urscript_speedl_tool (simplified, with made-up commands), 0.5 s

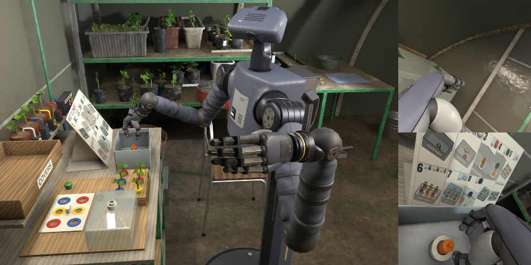R -315 699 1422, 0 100 1, -85 0 52, 36, tips 15 21 124, 24 72 125, 7 73 125, -10 41 65, -22 40 59. L 47 298 577, -96 13 23, 27 36 89, 96, tips 15 12 123, 21 -106 124, 4 -106 125, -13 -107 122, -28 -104 102. Base. Camera 828, 0 43 90, 100 0 0

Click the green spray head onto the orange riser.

right: speedl(in_tool([0.001, 0.002, 0.000, 0.00, 0.00, 0.00]), a=5)
right: rq_move(159)
right: set_thumb([0.000, 0.000, 0.000])
right: set_index([0.000, 0.000, 0.000])
right: set_middle([0.000, 0.000, 0.000])
right: set_ring([0.000, -0.002, 0.002])
right: set_little([-0.001, -0.001, 0.002])
left: speedl(in_tool([0.000, 0.000, 0.000, 0.00, 0.00, 0.00]), a=5)
left: rq_move(0)
left: set_thumb([0.000, 0.000, 0.000])
left: set_index([0.000, 0.000, 0.000])
left: set_middle([0.000, 0.000, 0.000])
left: set_ring([0.000, 0.000, 0.000])
left: set_little([0.000, 0.000, 0.000])
set_base([0.000, 0.000, 0.000])
